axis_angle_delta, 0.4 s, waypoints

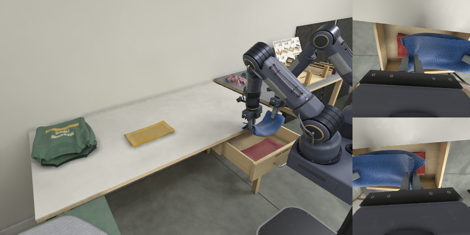R 438 -97 897, 0 17 -99, 0 -99 -17, 7. L 440 96 898, 0 -17 -99, 0 -99 17, 13. Base. Camera -249 1026 1589, 74 -45 -50, -54 -84 -3

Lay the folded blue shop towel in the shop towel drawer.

right position: -3.2 0.1 -6.6; rotation: -1.00 0.07 0.01 3.8; gripper: 0.4
left position: -3.2 -0.1 -6.7; rotation: 1.00 0.07 -0.05 3.8; gripper: 0.8
base: 0.0 0.0 0.0
